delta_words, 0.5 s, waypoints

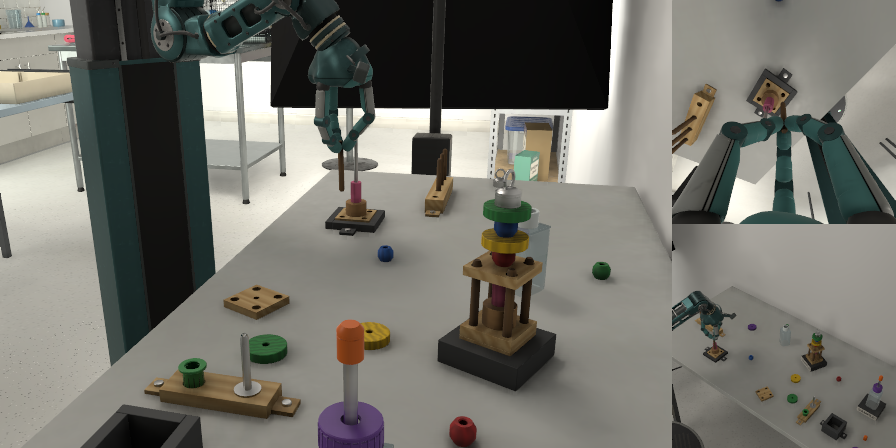R 4 230 1061, 0 100 1, -98 -1 18, 4, tips 0 -10 152, 9 5 152, -9 5 152. Base. Camera 372, 0 33 94, 100 1 0

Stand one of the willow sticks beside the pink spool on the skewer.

R right 1 down 30 near 1 tipaway 0 close 4t500508496i489493493m511493493 B501500500
